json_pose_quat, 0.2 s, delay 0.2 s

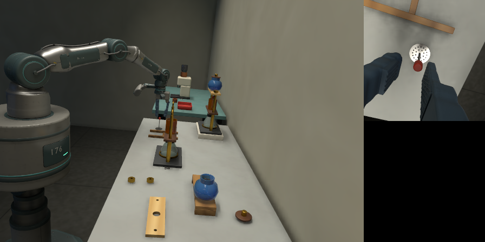R 315 698 94, 0 -1 -100, -95 -30 0, 32. Base. Camera 886 -836 557, -25 92 -29, 95 29 10
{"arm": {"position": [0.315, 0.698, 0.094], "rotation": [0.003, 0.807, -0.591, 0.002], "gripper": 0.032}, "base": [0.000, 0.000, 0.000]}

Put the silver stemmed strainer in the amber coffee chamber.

{"arm": {"position": [0.318, 0.699, 0.070], "rotation": [0.001, 0.807, -0.591, 0.001], "gripper": 0.029}}
